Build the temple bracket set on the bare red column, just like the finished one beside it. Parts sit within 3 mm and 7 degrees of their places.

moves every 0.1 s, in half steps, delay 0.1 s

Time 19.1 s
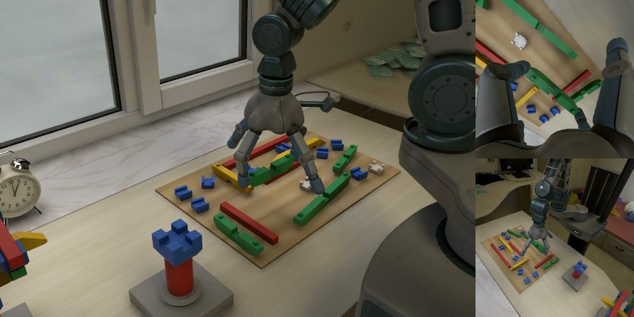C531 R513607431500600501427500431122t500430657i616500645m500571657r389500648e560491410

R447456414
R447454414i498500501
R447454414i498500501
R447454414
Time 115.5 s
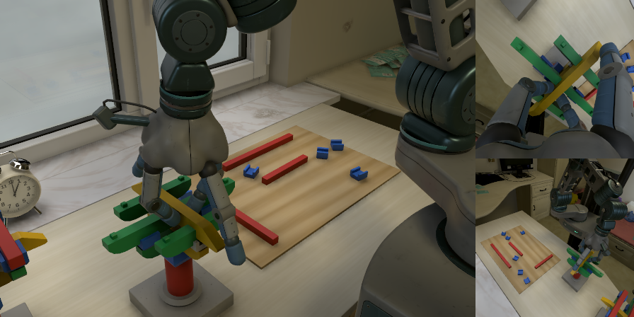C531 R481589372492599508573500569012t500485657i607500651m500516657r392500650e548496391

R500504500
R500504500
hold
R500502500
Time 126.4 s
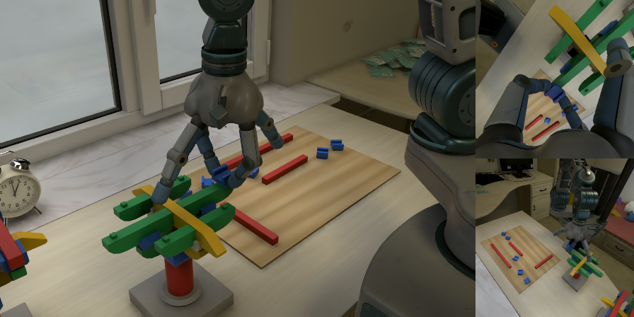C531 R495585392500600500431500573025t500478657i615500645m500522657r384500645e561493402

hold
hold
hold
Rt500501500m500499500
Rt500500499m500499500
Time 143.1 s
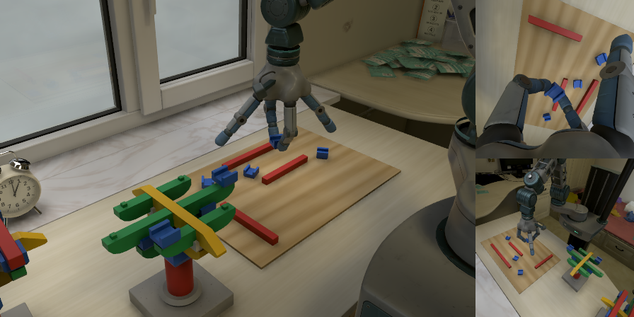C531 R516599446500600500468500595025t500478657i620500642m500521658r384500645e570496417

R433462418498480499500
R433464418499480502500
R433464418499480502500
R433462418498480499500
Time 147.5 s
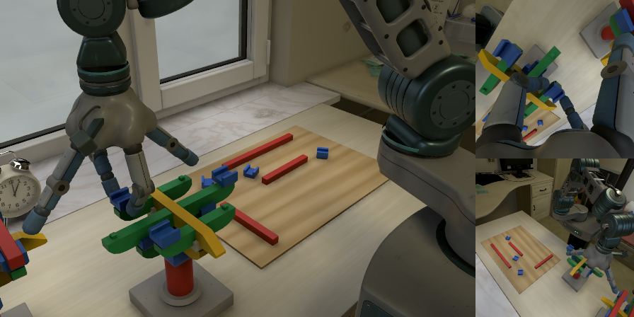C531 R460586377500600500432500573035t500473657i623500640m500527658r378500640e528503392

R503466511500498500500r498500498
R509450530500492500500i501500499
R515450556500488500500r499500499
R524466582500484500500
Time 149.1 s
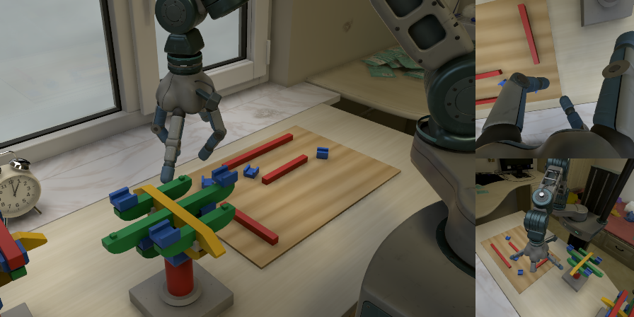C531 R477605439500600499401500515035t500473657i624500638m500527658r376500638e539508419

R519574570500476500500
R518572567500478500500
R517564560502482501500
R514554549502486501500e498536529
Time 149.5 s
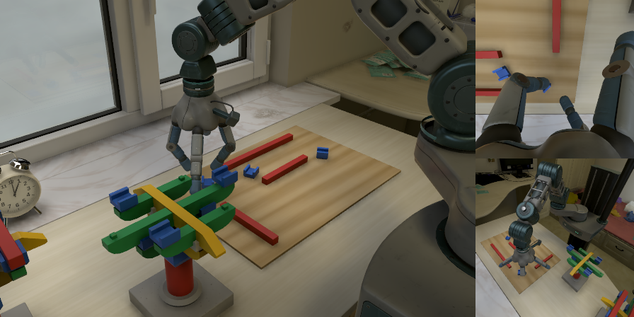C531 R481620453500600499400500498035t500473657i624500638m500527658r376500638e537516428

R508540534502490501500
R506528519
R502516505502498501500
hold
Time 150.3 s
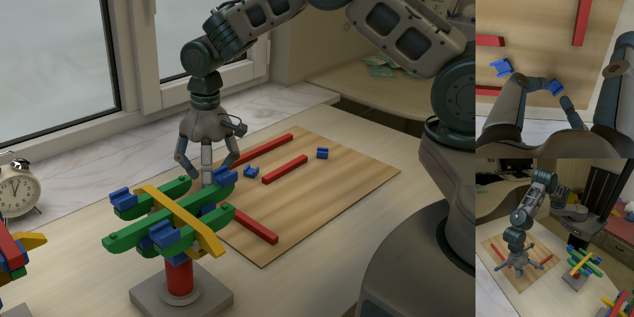C531 R483627458500600500400500493035t500473657i624500638m500527658r376500638e536521431

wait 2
R500506500
R500512500
R500518500
R500520500t500505500m500494499
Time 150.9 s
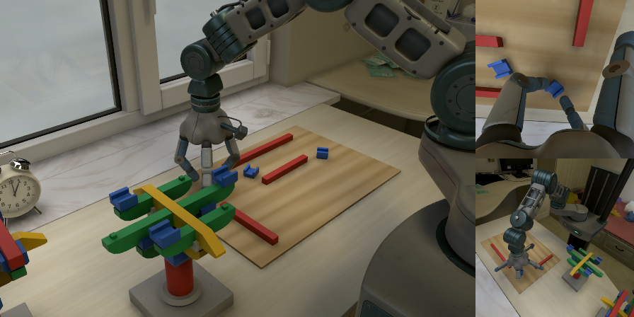C531 R483629458500600500400500493035t500473657i624500638m500527658r376500638e535522431

R500518500
R500512500t500505500m500494500
Rt500505500m500495500
Rt500502499i499500501m500497499r501500500
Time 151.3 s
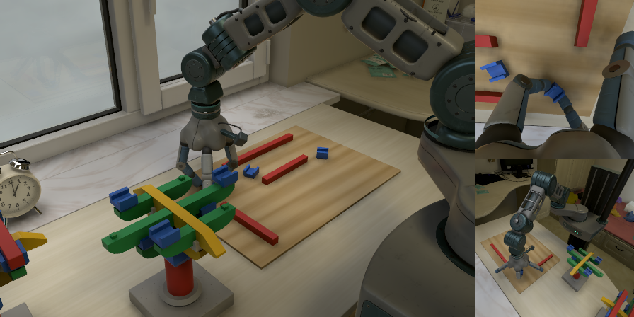C531 R483632458500600500400500493025t500478658i624500638m500522658r376500638e534523432

Ri498500502r502500502
Ri497500503r504500503
R500498500t500501499i497500503r505500505
R500488500r505500504
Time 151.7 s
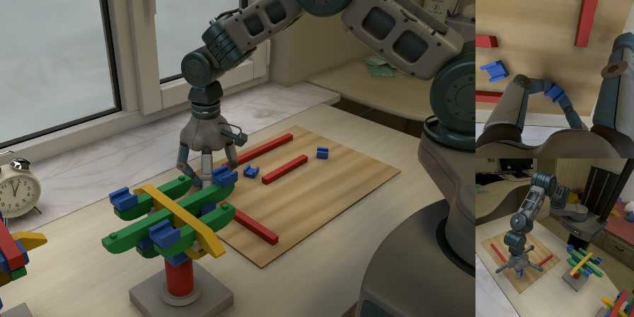C531 R483632458500600500400500493025t500478657i621500641m500522658r380500641e534523432

R499472497
R496452477500506500500
R490434456500512500500
R488424439500516500500i499500501r501500501
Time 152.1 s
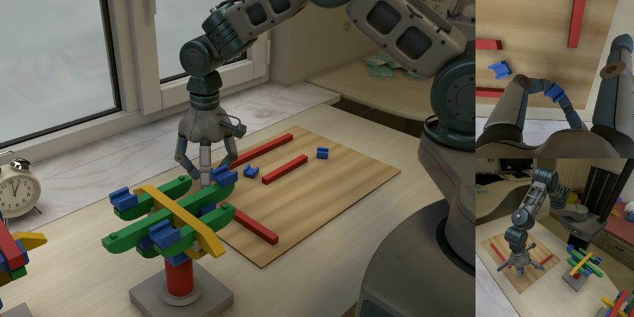C531 R482624455500600500400500496025t500478657i620500642m500522658r383500644e536520430

R485420432498520499500
R484418430498522499500
R484416430499524497500
R485416428499524497500e519472462
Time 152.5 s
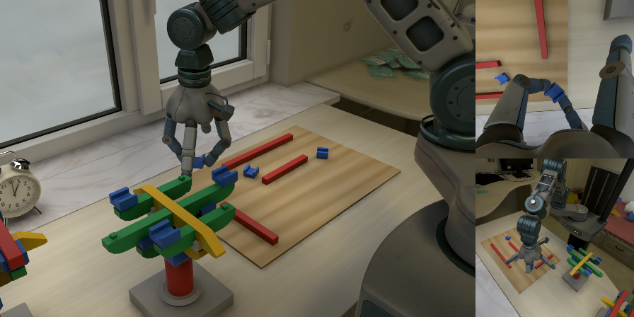C531 R478605439500600500401500514025t500478657i619500642m500522658r384500645e540507419

R484418430498524499500e517472466
R486420431500524500500e512472466
R482424424500522500500
R481436414498524499500
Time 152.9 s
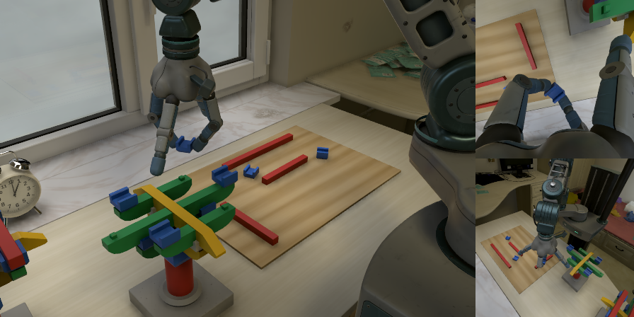C531 R475587423499600500405499531025t500478657i619500642m500522658r384500645e544501411

R479448406498526499500
R475464400498526499500
R476476395500526500500
R478482394500524500500
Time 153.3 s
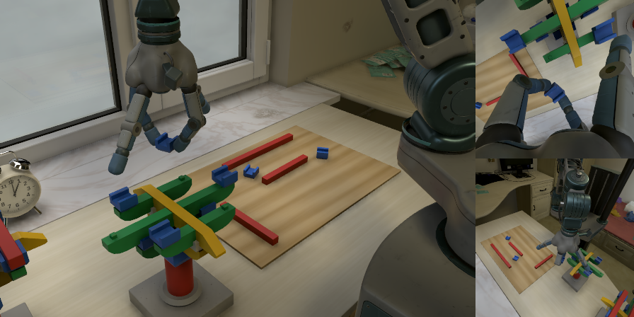C531 R470579402500600500413500549025t500478657i619500642m500522658r384500645e541499403

R476484393498524499500
R476484393498522499500
R476486395500520500500
R477496396500518500500
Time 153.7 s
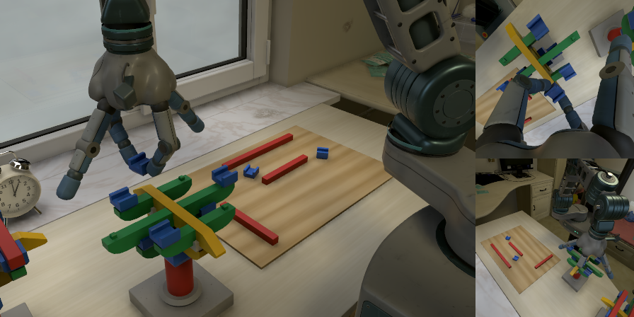C531 R465575379500600500422500563025t500478657i619500642m500522658r384500645e535499394

R478508403500518500500e462520456
R482520421498514499500e468520467
R488528443497510501500
R492528466499508502500
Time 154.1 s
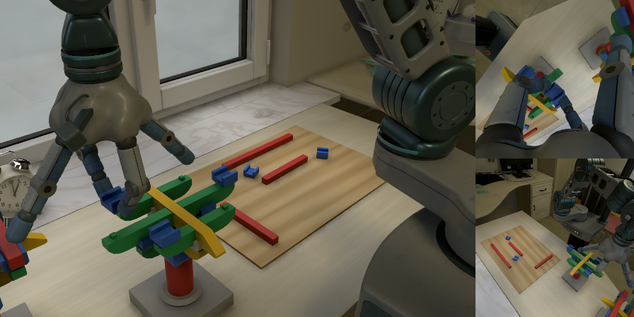C531 R461579361500600500430500571025t500478657i619500642m500522658r384500645e528502386

R497522485
R499510497
hold
R500500500
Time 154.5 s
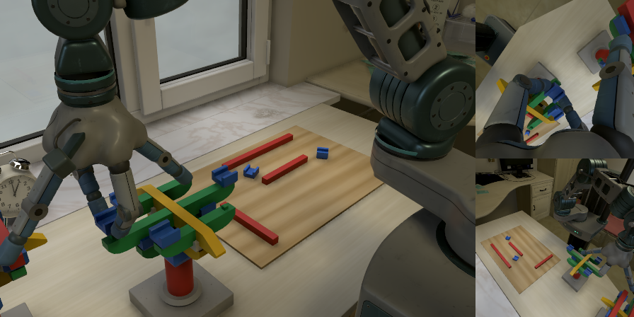C531 R460582359500600500431500573025t500478657i619500642m500522658r384500645e527503384

hold
R502500501
hold
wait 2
R500504500
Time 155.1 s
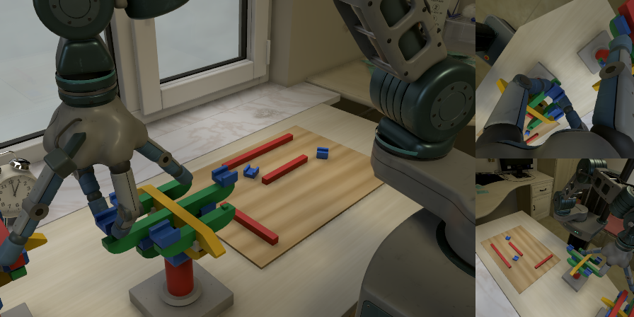C531 R460582359500600500431500572025t500478657i619500642m500522658r384500645e527503385

R502510501500502500500
R502514501
R502514501
R500512500
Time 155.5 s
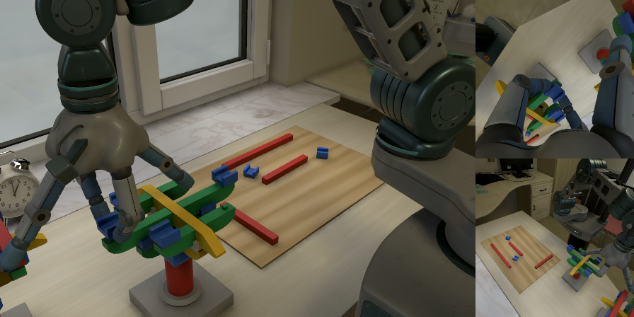C531 R460584360500600500432500573025t500478657i619500642m500522658r384500645e527503385

R500510500
hold
hold
hold
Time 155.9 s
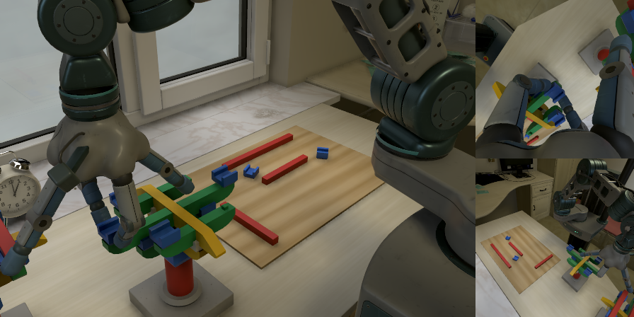C531 R460586360500600500432500573025t500478657i619500642m500522658r384500645e526504384

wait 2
Rt500501500m500499499
Rt500501500m500501500
Rt500498500m500502500
Rt500496500m500504500
hold
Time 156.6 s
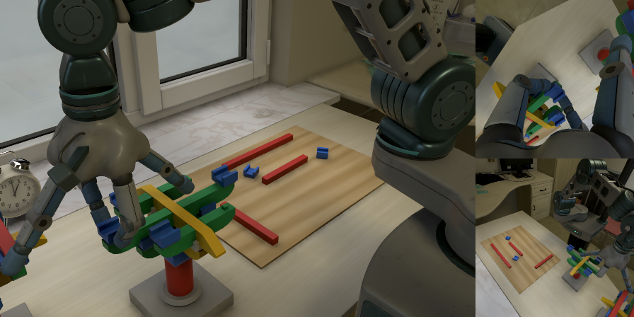C531 R460586360500600500432500573028t500477657i619500642m500524658r384500645e526504384

Ri502500499m500503500r497500498
Ri503500497r495500496
Ri504500497r494500495
R500494500i503500497r495500496
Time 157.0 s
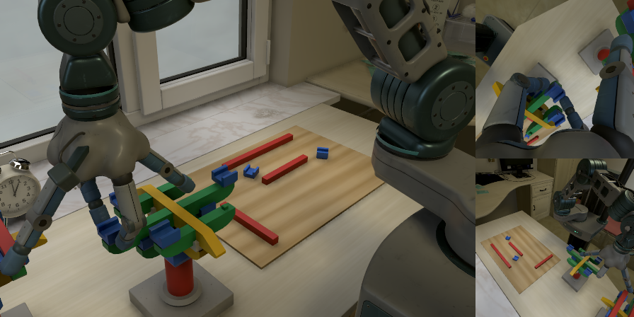C531 R460586360500600500432500573034t500474657i621500641m500527658r381500642e526504384

R500480500i502500498
R508464511500502500500r498500498
R521448532500504500500i501500499
R539450558500506500500r499500499
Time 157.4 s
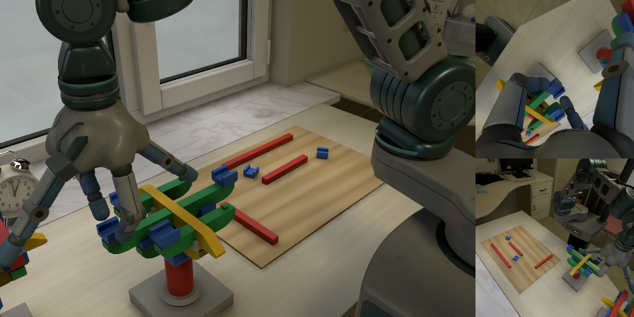C531 R461580361500600500432500574034t500474657i623500639m500527658r377500639e530501387

R553470577500508500500
R561490588500510500500
R563500592498512499500
R563506592498514499500
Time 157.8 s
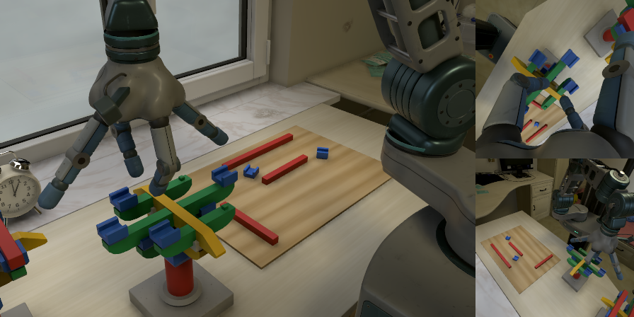C531 R473575378499600500437500578035t500474657i624500638m500527658r376500639e545496396

R563508592500516500500
R563508592500518500500
R563510594500520500500
R562520591500522500500
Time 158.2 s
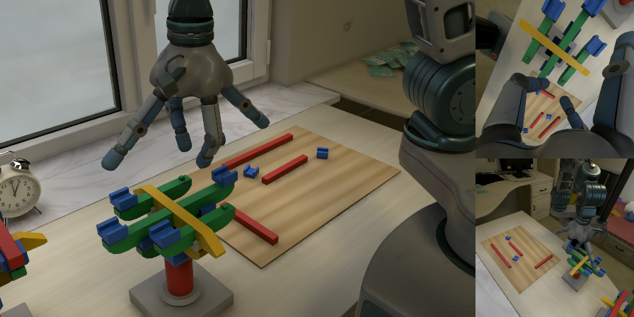C531 R487577398498600499447500585035t500474657i624500638m500527658r376500639e559492404

R559534587500524500500
R557542586500524500500
R557544586500526500500
R558544585500526500500e534508521
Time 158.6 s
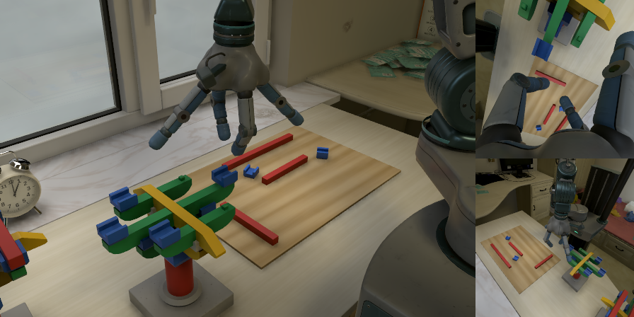C531 R500584417498600499463500593035t500474657i624500638m500527658r376500639e568492409

R559544583500526500500
R558544585499526502500
R556544585501526503500
R558544585502524501500
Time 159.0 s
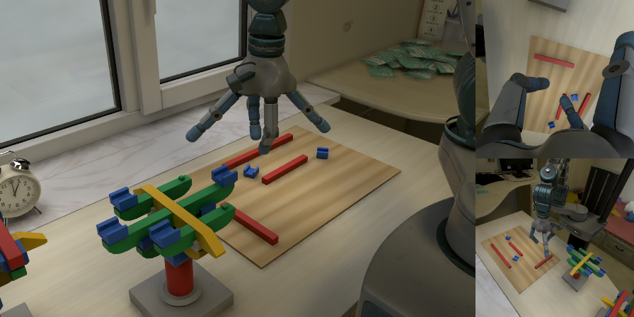C531 R512594435497600499482501598035t500474657i624500638m500527658r376500639e574494414

R560544586500522500500
R557544586500522500500
R557544586502520501500
R557544584502518501500
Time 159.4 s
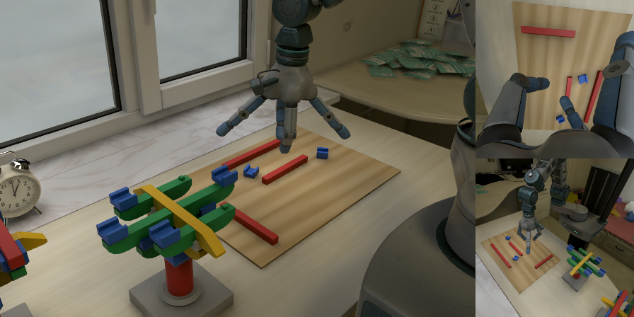C531 R525604453496600499499501600035t500474657i624500638m500527658r376500639e576496421

R558544585502518501500
R558544585502516501500e514530549
R558544585502514501500
R558544585502512501500
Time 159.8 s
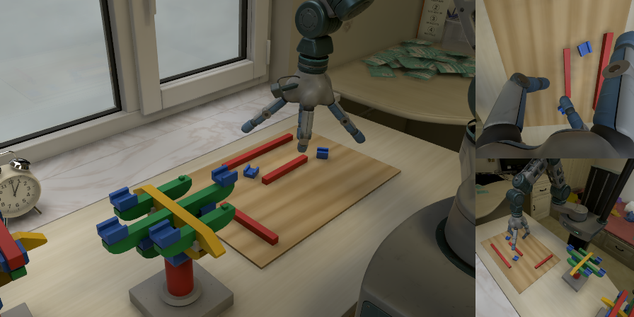C531 R538613471496600500511501599035t500474657i624500638m500527658r376500639e578502432

R555544583502510501500
R549540573502508501500
R541536559502506501500
R528532540500504500500
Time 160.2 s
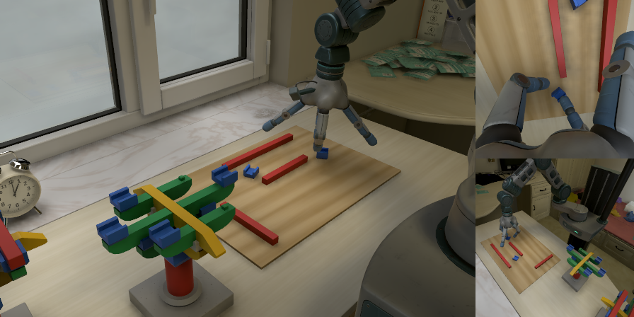C531 R549622488495600500518501598035t500474657i624500638m500527658r376500639e581510443

R513526521
R505516507
hold
R500502500
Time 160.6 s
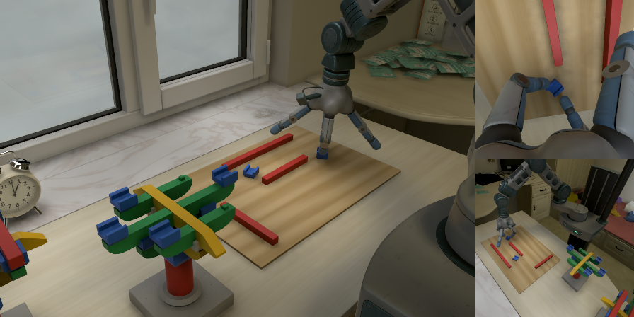C531 R552627492495600500519501598035t500474657i624500638m500527658r376500639e581512446

hold
hold
hold
R500504500
R500512500
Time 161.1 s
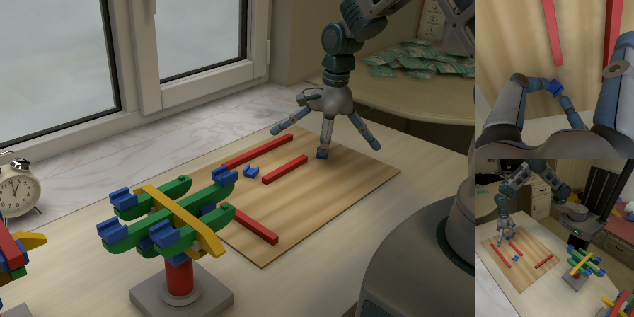C531 R552627492495600500519501598035t500474657i624500638m500527658r376500639e581513446

R500518500
R500520500t500505500m500495500
R500516500
R498510499t500505500m500495500
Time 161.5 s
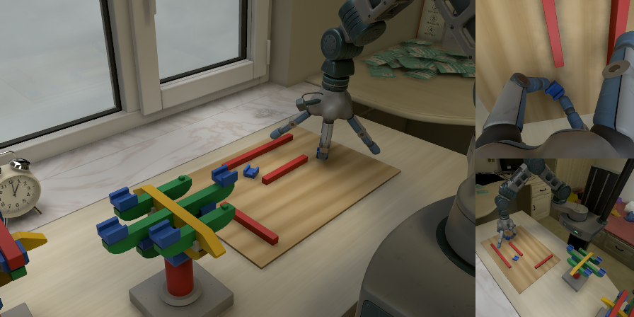C531 R552631492495600500519501598030t500476657i624500638m500525658r376500639e580515448

R498504499t500504500m500495500
R500502500t500502499i499500501m500497498r501500500
Rt500501499i498500502m500497498r502500502
Ri497500503r504500503
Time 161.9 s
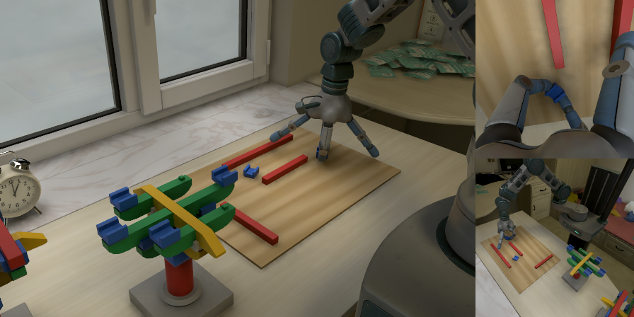C531 R552632492495600500519501598025t500479657i623500639m500523657r377500639e580515448

R500498500i497500503r505500505
R500488500r505500504
R497474496
R488460475500494500500
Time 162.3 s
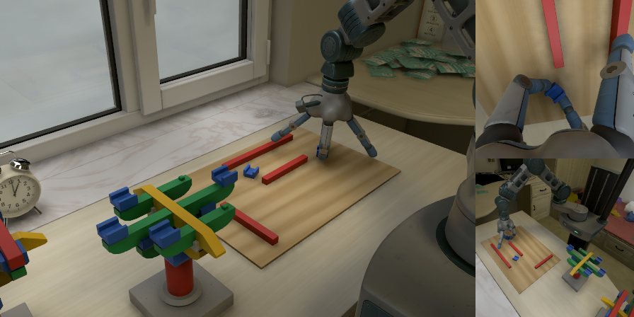C531 R552629492495600500519501598025t500478657i620500641m500522657r383500644e580513447

R477450451500490500500
R467448432500486500500e504460443
R460452419500484500500
R458454411500482500500i499500501r501500501
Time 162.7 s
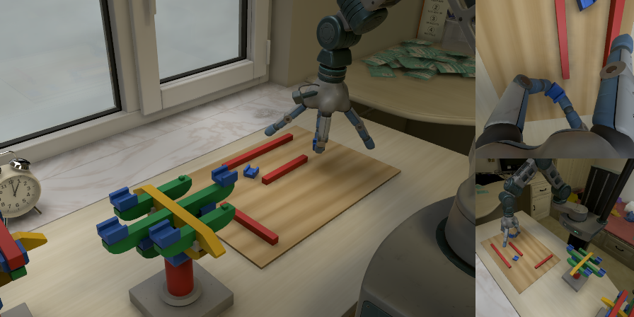C531 R545619479495600501510500600025t500478657i620500642m500522657r383500644e581505435

R456454410498482499500
R458454411498480499500
R459454413498480499500
R457454412498478499500
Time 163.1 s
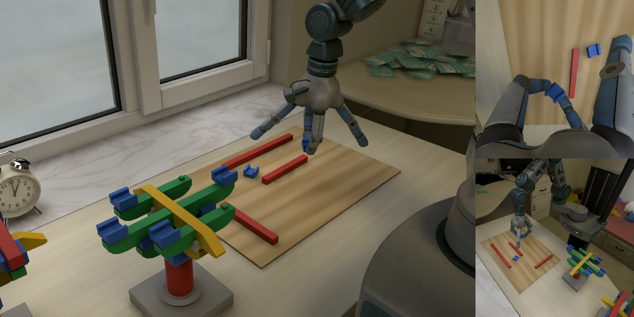C531 R536609459495600500495500600025t500478657i620500642m500522657r384500645e581497423

R457454412498476499500
R458454411498476499500
R458454411497476501500
R457454412497476501500
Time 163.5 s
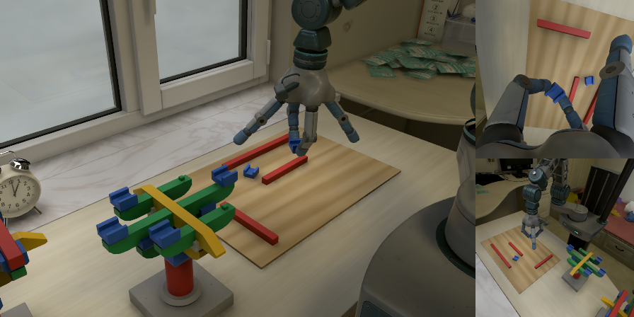C531 R527599440495600499478500597025t500478657i620500642m500522657r384500645e582492413

R458454415498474499500
R459456413498474499500
R457456412500476500500
R457454412500476500500
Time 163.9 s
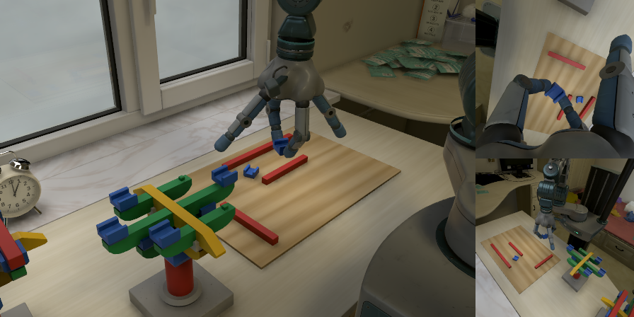C531 R519590424496600498462500593025t500478657i620500642m500522657r384500645e583491409

R457454412498476499500
R457454412498478499500
R458456411498480499500
R456462410498482499500
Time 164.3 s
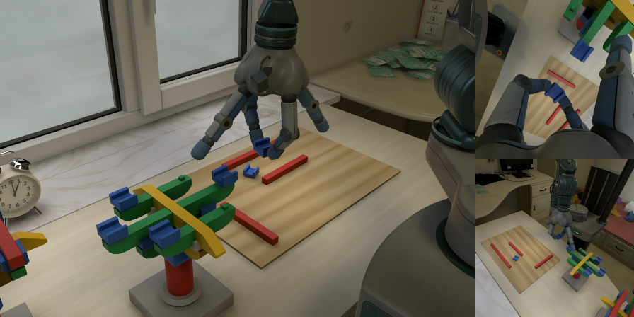C531 R508579403496600497446500584025t500478657i619500642m500522657r384500645e579490405

R457472408500482500500
R456490410500482500500
R459506413499484502500
R466520429497488501500
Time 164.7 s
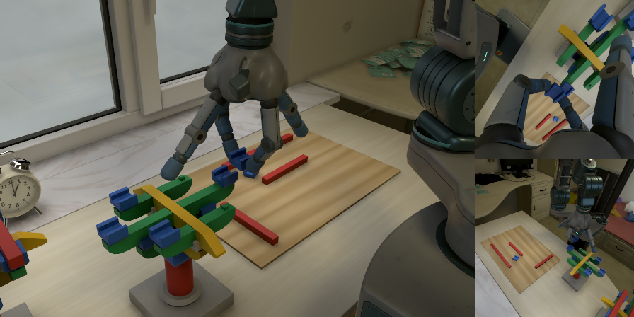C531 R499576383497600497435500576025t500478657i619500642m500522657r384500645e568490402

R476528448498490499500
R484526471e475512486
R493522487499496502500
R501512498
